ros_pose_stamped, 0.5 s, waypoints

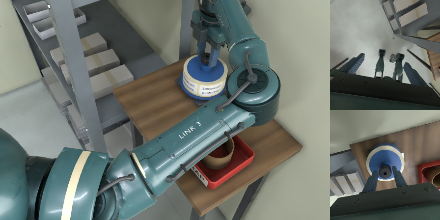R 533 -381 116, 0 0 -100, -75 -66 -1, 41. L 388 152 268, 0 0 -100, 0 -100 0, 110. Base. Camera -138 -362 712, 62 9 -78, 15 -99 1
right_pose: {position: {x: 0.5326, y: -0.3809, z: 0.1155}, orientation: {x: -0.911, y: 0.413, z: -0.001, w: 0.002}}
right_gripper: {position: 0.0406}
left_pose: {position: {x: 0.3879, y: 0.1524, z: 0.2684}, orientation: {x: 1.000, y: 0.001, z: 0.001, w: 0.000}}
left_gripper: {position: 0.1100}
base: {forward: 0.0000, left: 0.0000, turn_left: 0.000}

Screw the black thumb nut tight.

right_pose: {position: {x: 0.5322, y: -0.3815, z: 0.1155}, orientation: {x: -0.999, y: -0.035, z: -0.004, w: 0.000}}
right_gripper: {position: 0.0006}
left_pose: {position: {x: 0.3880, y: 0.1523, z: 0.2684}, orientation: {x: 1.000, y: 0.001, z: 0.001, w: 0.000}}
base: {forward: -0.0001, left: 0.0002, turn_left: 0.000}
